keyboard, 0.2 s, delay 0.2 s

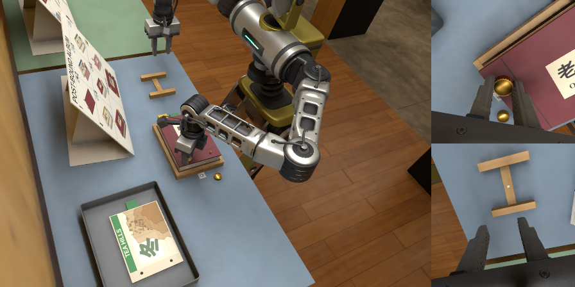R -73 764 1047, 0 100 0, -90 0 -44, 39. L 51 836 635, 0 100 0, 38 0 93, 24. Base. Camera 906, 12 76 64, 99 -16 0

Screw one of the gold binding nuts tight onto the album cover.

L> z12
